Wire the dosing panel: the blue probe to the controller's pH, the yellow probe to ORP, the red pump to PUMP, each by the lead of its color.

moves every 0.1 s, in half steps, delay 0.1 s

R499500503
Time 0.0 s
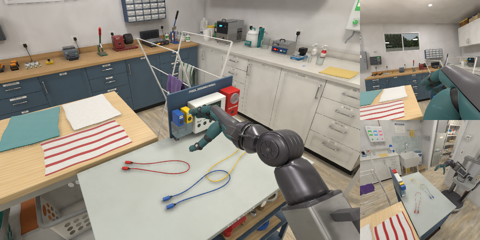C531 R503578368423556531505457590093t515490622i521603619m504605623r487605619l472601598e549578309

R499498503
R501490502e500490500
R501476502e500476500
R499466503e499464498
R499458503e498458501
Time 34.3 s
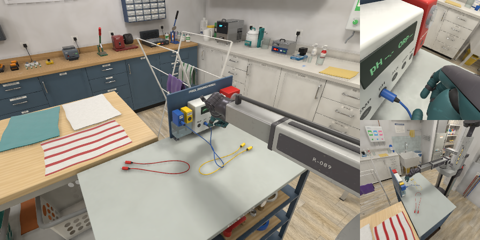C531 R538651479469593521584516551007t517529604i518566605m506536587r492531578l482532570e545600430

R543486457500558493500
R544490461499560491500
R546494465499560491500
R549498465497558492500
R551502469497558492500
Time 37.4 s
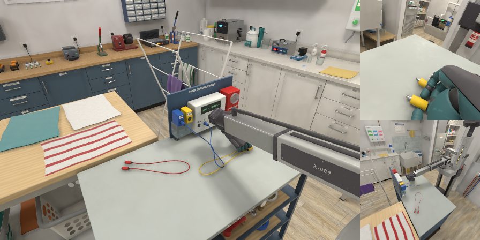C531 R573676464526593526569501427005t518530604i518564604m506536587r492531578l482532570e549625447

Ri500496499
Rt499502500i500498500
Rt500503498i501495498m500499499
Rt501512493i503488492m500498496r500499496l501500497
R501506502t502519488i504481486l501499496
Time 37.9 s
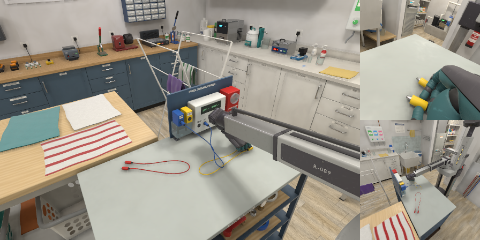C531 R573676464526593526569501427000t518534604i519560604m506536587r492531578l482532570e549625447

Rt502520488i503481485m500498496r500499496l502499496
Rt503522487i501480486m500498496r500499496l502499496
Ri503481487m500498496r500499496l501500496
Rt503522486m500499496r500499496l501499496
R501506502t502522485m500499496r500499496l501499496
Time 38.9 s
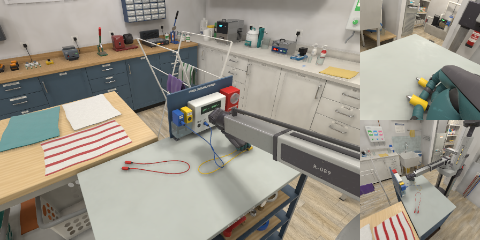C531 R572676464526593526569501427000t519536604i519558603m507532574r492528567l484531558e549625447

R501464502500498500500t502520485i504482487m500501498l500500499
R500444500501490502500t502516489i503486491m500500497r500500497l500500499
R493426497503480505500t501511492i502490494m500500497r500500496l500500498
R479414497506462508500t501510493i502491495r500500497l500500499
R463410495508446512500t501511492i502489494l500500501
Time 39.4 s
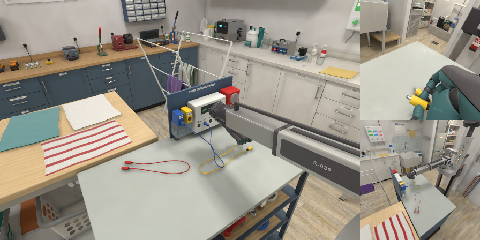C531 R572664464522593529574503433000t518536604i519559604m507532570r492528564l483531555e549614444

R445418493509440513500t502513491i503486492r499501500
R429430494507438514500t502515489i503484490m500500501
R417446498506438516500t502518488i504482488
R410456498504438517500t502520486i504481486r500500499l501500501
R402464498502438518500t503522484i505479484
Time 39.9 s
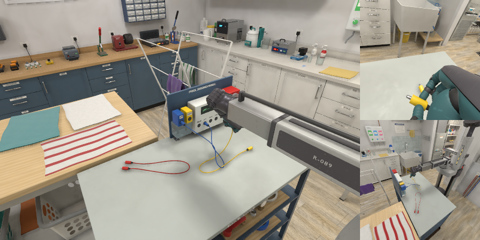C531 R554643463491592538597517482000t518536604i519559604m507532569r492529564l483531556e545593424

R402472500499438517500
R400480504498438518500
R400488509495438518500
R404502518496446515500
R417516526496458512500
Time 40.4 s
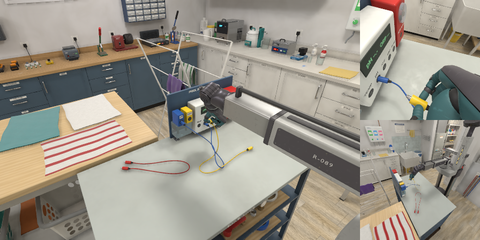C531 R526636463459589521587531537000t519536604i519558604m507532570r492529564l483531556e538585418

R443532530497476509500
R468536528
R488524518
hold
R504502502500500500500t502520485i504482487
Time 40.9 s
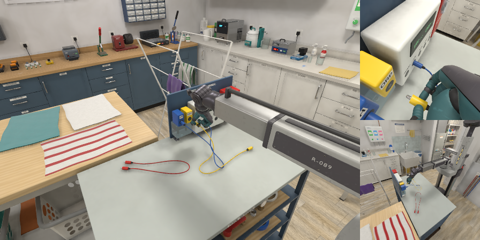C531 R512642468451586510576537553000t519536604i519558604m507532570r492529564l483531556e532590425

Rt501516489i503486491m500500499r500500498l501500500
Rt501511492i502490494l500500499
R499500506t501510493i502490495
R494500516l500500501
R488500525m500500501
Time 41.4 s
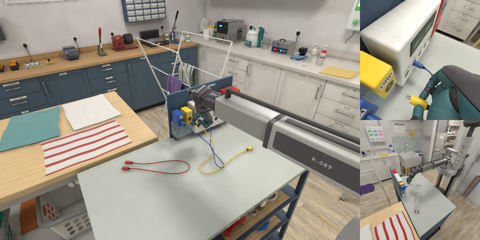C531 R512642469451586510576537553000t518536604i519559604m507532569r492529563l483531555e532590425

R484500527
R488500525
R492500520
R493500514
R493500514
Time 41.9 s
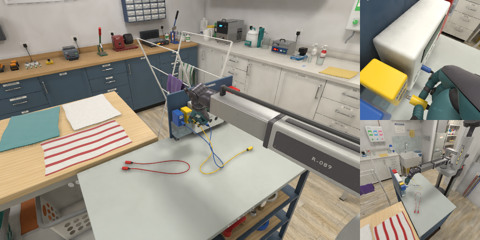C531 R508643475451587510576537553000t519536604i520560605m507532570r492529563l483531555e528590432

R493500512
R496500508
Rt502512492i502487491r499500500l501500502
Rt502514491i502485490
Rt503516489i504483488
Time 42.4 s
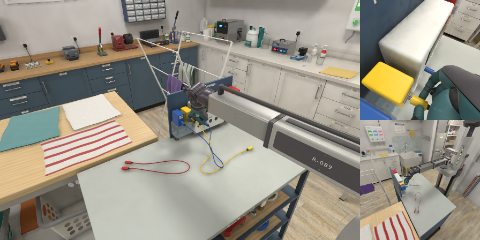C531 R507643477451586510576537553000t518536604i519560605m507532570r492529563l483531556e527590433

Rt503519487i504481486
R499500506t504521484i505479483
R496500508i505479484
R492500510
R491500511
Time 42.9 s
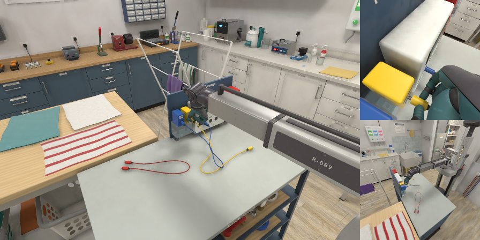C531 R507643477451586510576537553000t518536604i519559604m507532570r492529564l483531556e527590434

R490500514
R489502517
R488502515
R496500508t503521485i505479483
R501502504
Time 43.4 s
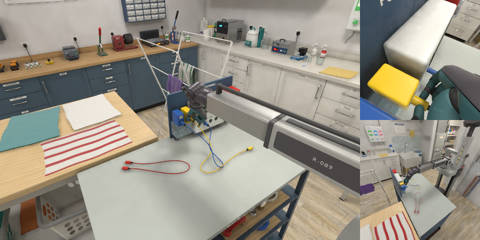C531 R506642478451586511576537553000t517536604i519559604m507532570r492529564l483531556e525590435

R503502501
R506502498
hold
R504500499t501519486i504481485
Rt502521484i505479483
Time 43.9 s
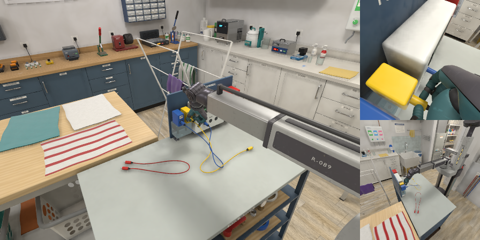C531 R506643478451586510576537553000t519536604i519559604m507532570r492529564l483531556e526590434

hold
R503500501t501516490i503484489r500500499
Rt500505497i501495497r500500499l501500500
R501500502t500499500i500501500r499500500l500500499
Rr499500500l499500500
R501500504t500499500r499500500l500500501
Rt500499500i500501500r501500500l501500501
Rt501496500i500503500r501500500l501500500
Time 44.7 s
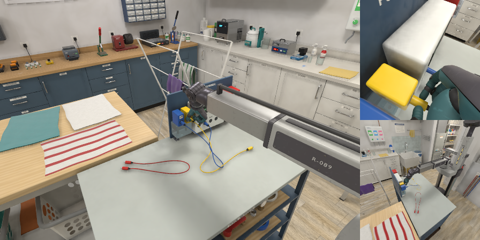C531 R506642478451586510576537553000t518534605i519561604m507532570r491528564l482531556e526590435

Rt501495501i500504501
Rt501495501
R503498498t499499499i499501500m500501507r500500503l500501504
R510490486m499501511r499501509l500500506
R520482472t499502499m499502511l500500507
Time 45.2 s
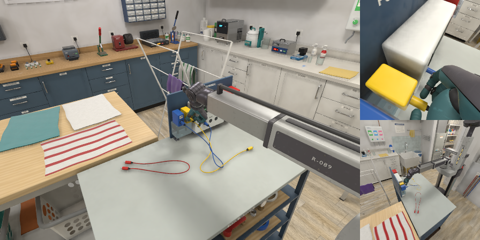C531 R507642478451586510576537553004t519529605i518565605m507532573r492528566l482531558e526590435

R534474458m499503508l500501509
R548468449499506498500t500498500i500502501m500503506r500502506l500501508
R566468444501524494500t499496500i499504501m500501503r500501503l500500505
R582470446502540489500m500501503r500501503l500501504
R593478453500552486500m500501502
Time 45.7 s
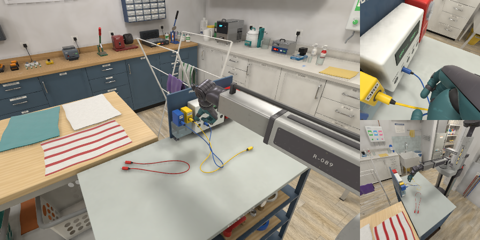C531 R520634465455587517583535544008t518528604i518567606m506535585r491531577l482532568e535584422

R598486464499560484500m500501502
R602492473499562484500
R604498479496560483500l500500501
R603510485494560484500
R600522489494560484500
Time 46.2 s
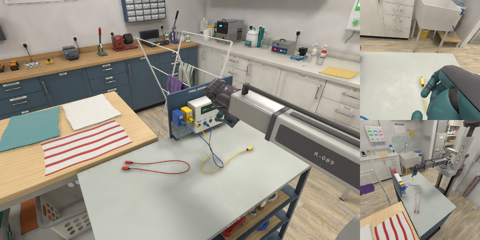C531 R548632456481592534597523493011t517527604i517569606m506536587r491531578l482532570e543582416

R593542491493560486500
R583562495491560487500
R565580500489560488500
R547592502488560489500
R529596507488554493500
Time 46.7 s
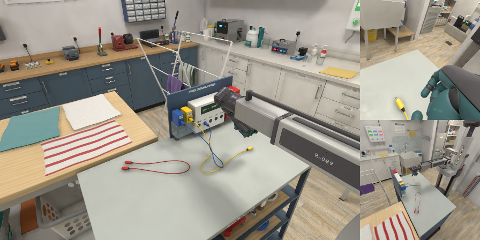C531 R571648453510595530580510441011t517527604i517569606m506536587r491531578l482532570e553595428

R516590509489542495500
R510576508489526495500
R506556506492512496500
R502528503
R501508502
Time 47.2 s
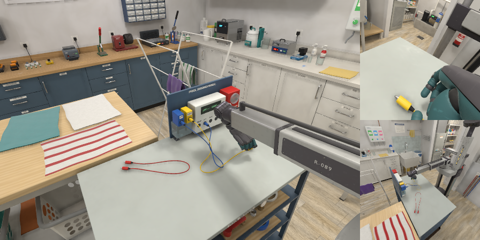C531 R574668454522596518561501421011t517527604i517569606m506536587r491531578l482532570e554615442

hold
hold
R502502503
R513510508
R523518513498498501500
R522522512
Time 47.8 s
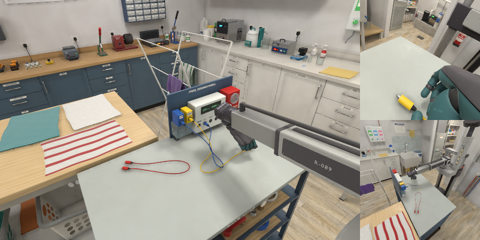C531 R576669455521596518561501421011t517527604i517569606m506536587r491531578l482532570e556617443

R516522509
R508522504
R504520502
R501514502
hold
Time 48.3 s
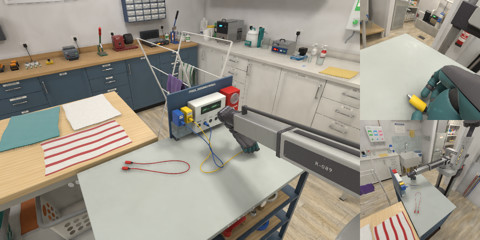C531 R579675457521596517562501421011t517527604i517569606m506536587r491531578l482532570e559622445

R498504501
Rt500502500i500498500
Rt501505500i501495500
hold
R501504502i500495500
Rt500502500i501495499
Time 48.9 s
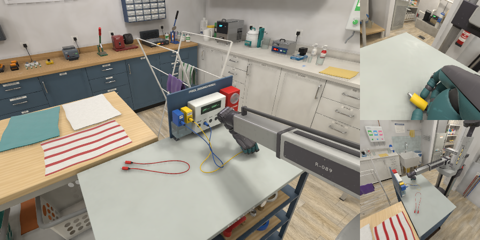C531 R579676457521596517562501421005t518530604i518565605m506536587r491531578l482532570e558623445

Ri501495499
R499504503t500502500i501495499
Rt500503498i500496498m500500499r500500499
R500504500t501511494i502489492m500499496r500499496l501499497
Rt502519489i504482486m500498496
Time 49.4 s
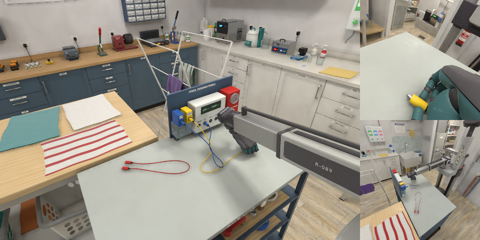C531 R579676457521596518562501421000t518533604i519559604m506536587r491531578l482532570e559623445

Rt502520488i505481485m500498496r500499496l502499496
R501504502t502519490i505481487m500498496r500499496l502500496
Rt502520489i505481486m500498496r500499496l502500496
Rt502521488i505480485m500499496r500499496l501499496
R501506502i505479484m500499496r500499496l501499496
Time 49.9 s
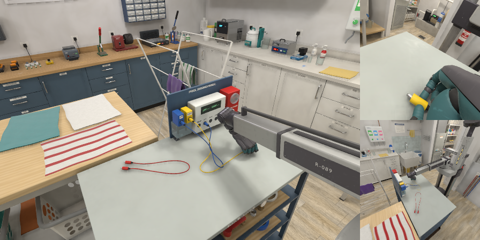C531 R579676457521596518562501421000t519535603i519558603m507533580r492530573l483531564e559623445

Rm500499496r500499496l500499496
Rm500499496r500499496
Rm500499496r500499496l500500498
hold
R501498502t502520487m500500497r500500497l501501499
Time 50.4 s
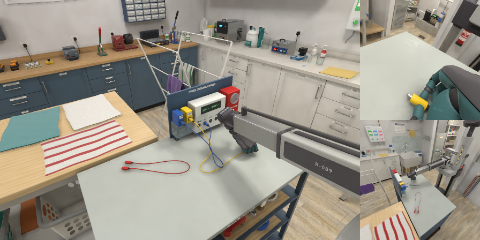C531 R579676457521596518562501421000t518536603i519559603m507532574r492528567l483530558e559623445

R501484502
R501466502500496500500t502518488i505481485m500501498r500500497l500501499
R500446500501486502500t501514491i503484489m500500497r500500497l500500498
R498434501501472502500t501510494i503488493r500500496l500500498
R497428507502456503500t500508495i502489494l500500499
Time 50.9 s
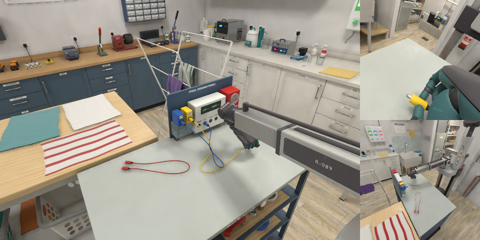C531 R579667457518596519568502426000t518536604i519559604m507532570r492528564l483531556e559617443

R493430514503444505500t501511493i503486491r500501498l500500501
R484436523504438507500t501513492i504484489
R476446533504436507500t501515490i504482487m500501501r500501500l501500502
R467460544502438506500t502517489i505480485
R460476553502438506500t502519487i505479483
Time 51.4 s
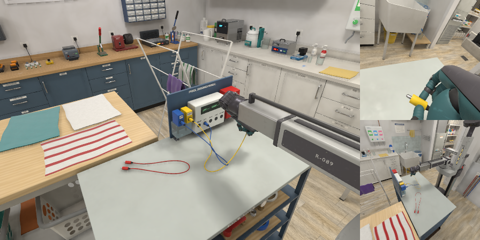C531 R574650463500596527596508472000t518536604i519559605m507532569r492529563l483531556e558600432

R458490559502436506500t503520486i506478482
R456500560500436507500
R456510560498438508500
R459518561498438508500
R460528560500440507500
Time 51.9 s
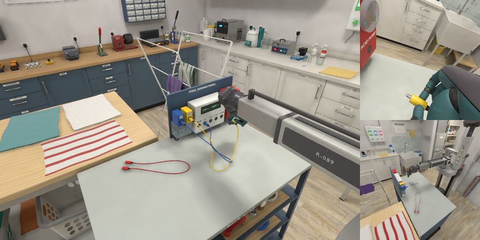C531 R562649478480596519594514530000t518536604i519558604m507533570r493529564l483531556e557597433

R464538555500450507500
R470542546501470504500
R480540535
R491526518
hold
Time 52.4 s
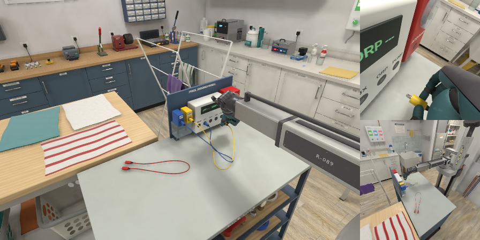C531 R554659490473596511581517557000t518536604i519558604m507533570r493529564l483531556e558604442

Rt502518487i505480484
Rt501514491i504484488m500499499r499500498l500500499
R498502504t501509494i503488491
R491502516t500508495i502489492
R485502524r500500499l501500501
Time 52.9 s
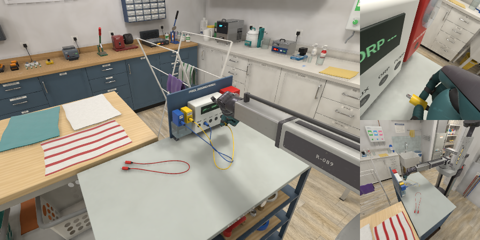C531 R553659490472595511581517557000t518536604i519559604m507532569r492529563l483531555e557605443

R483500528i503488492m500501500l501500502
R484500530
R486500526
R487500520
R489500517
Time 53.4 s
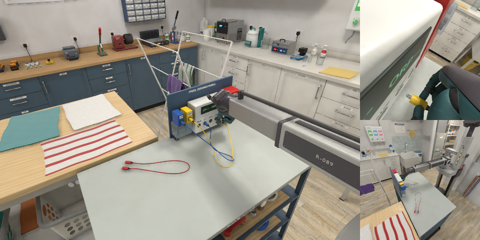C531 R549659498472595511581517556000t518536604i519559604m507532569r492529563l483531556e553605450

R491500516
R493500514
R493500512
hold
R498500504t502510494i503486491r499500500
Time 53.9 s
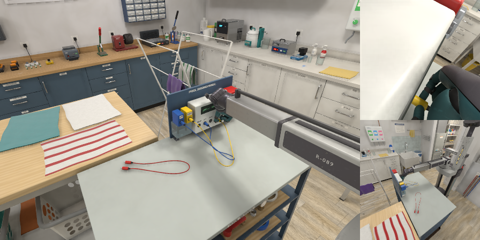C531 R547659501472595511581517556000t517536604i519559604m507532569r492529563l483531556e551605454

Rt502513493i503484489
Rt502515491i504482487
Rt503518489i505480484
R494502506t504520486i505478481
R491502508i505478482
